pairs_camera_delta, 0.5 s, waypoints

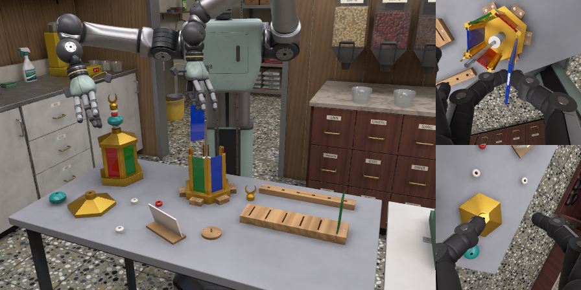R -376 -70 1192, 34 94 5, 12 1 -99, 53, tips 0 -36 145, 23 103 129, 0 35 147, -23 103 129. L -74 -135 1306, 2 98 21, -59 -16 79, 0, tips 0 9 144, 23 -79 145, 0 -6 146, -23 -78 145. Base. Camera 1489, -2 -93 -36

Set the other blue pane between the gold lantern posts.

R: position x=+0 y=-1 z=+0 rotation rx=-0.1 ry=+0.0 rz=+0.0 grip=+1 thumb thumb_x=+0 thumb_y=+0 thumb_z=+0 index index_x=+0 index_y=+0 index_z=+0 middle middle_x=+0 middle_y=+0 middle_z=+0 ring ring_x=+0 ring_y=+0 ring_z=+0 | L: position x=-2 y=+19 z=+6 rotation rx=+0.0 ry=+1.2 rz=+0.9 grip=+1 thumb thumb_x=+0 thumb_y=-20 thumb_z=-11 index index_x=+0 index_y=+0 index_z=+0 middle middle_x=+0 middle_y=+32 middle_z=-21 ring ring_x=+0 ring_y=+0 ring_z=+0 | base forward=+0 left=+0 turn_left=+0.0
